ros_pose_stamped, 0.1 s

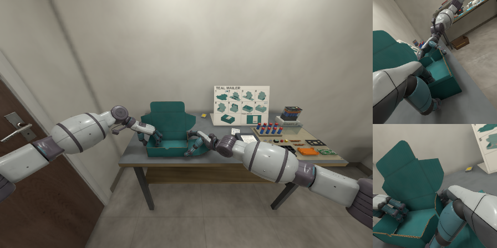R 790 0 31, 0 85 -53, 100 0 0, 119, tips 22 -21 147, 29 143 146, 6 140 149. L 796 209 28, 1 -13 -99, -15 98 -13, 31, tips 22 -36 152, 30 -84 154, 6 -89 154. Base. Head 0 34. Camera 239 0 558, 83 0 -56, 0 -100 0
right_pose: {position: {x: 0.7903, y: -0.0003, z: 0.0315}, orientation: {x: -0.619, y: -0.618, z: -0.344, w: 0.341}}
right_gripper: {position: 0.1190}
right_thumb: {thumb_x: 0.0221, thumb_y: -0.0208, thumb_z: 0.1470}
right_index: {index_x: 0.0294, index_y: 0.1425, index_z: 0.1458}
right_middle: {middle_x: 0.0061, middle_y: 0.1401, middle_z: 0.1493}
left_pose: {position: {x: 0.7956, y: 0.2086, z: 0.0275}, orientation: {x: -0.076, y: 0.995, z: -0.064, w: 0.001}}
left_gripper: {position: 0.0305}
left_thumb: {thumb_x: 0.0218, thumb_y: -0.0359, thumb_z: 0.1521}
left_index: {index_x: 0.0296, index_y: -0.0843, index_z: 0.1541}
left_middle: {middle_x: 0.0056, middle_y: -0.0893, middle_z: 0.1542}
base: {forward: 0.0000, left: 0.0000, turn_left: 0.000}
head: {pan: -0.001, tilt: 0.601}

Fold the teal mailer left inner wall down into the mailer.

right_pose: {position: {x: 0.7906, y: -0.0004, z: 0.0313}, orientation: {x: -0.619, y: -0.618, z: -0.345, w: 0.341}}
right_thumb: {thumb_x: 0.0212, thumb_y: -0.0178, thumb_z: 0.1479}
right_index: {index_x: 0.0294, index_y: 0.1400, index_z: 0.1467}
right_middle: {middle_x: 0.0060, middle_y: 0.1395, middle_z: 0.1493}
left_pose: {position: {x: 0.7947, y: 0.2122, z: 0.0234}, orientation: {x: -0.072, y: 0.995, z: -0.061, w: 0.002}}
left_gripper: {position: 0.0121}
left_thumb: {thumb_x: 0.0218, thumb_y: -0.0408, thumb_z: 0.1511}
left_index: {index_x: 0.0296, index_y: -0.0788, index_z: 0.1533}
left_middle: {middle_x: 0.0056, middle_y: -0.0868, middle_z: 0.1532}
base: {forward: 0.0000, left: 0.0001, turn_left: 0.000}
head: {pan: -0.004, tilt: 0.601}
